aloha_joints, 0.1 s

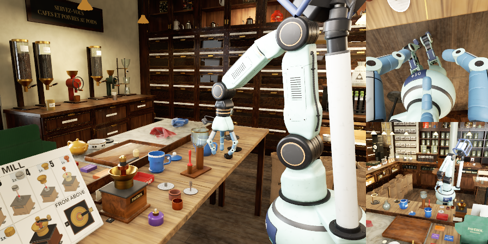R joints 38 -9 133 7 50 107, 223 -180 191, 0 -1 -100, -86 -51 1, 58, tips 0 -38 146, 31 18 147, -31 18 146. Torso joints 240. Base. Camera 253 912 536, 12 -97 -20, -99 -12 0
[0.669, -0.164, 2.313, 0.124, 0.864, 1.867, 0.41, 0.000, -0.038, 0.146, 0.031, 0.018, 0.147, -0.031, 0.018, 0.146, 0.240, 0.000, 0.000, 0.000]

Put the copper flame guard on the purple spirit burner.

[0.495, -0.106, 2.302, 0.110, 0.798, 1.747, 0.42, 0.000, -0.038, 0.147, 0.033, 0.018, 0.147, -0.033, 0.019, 0.147, 0.240, 0.000, 0.000, 0.000]
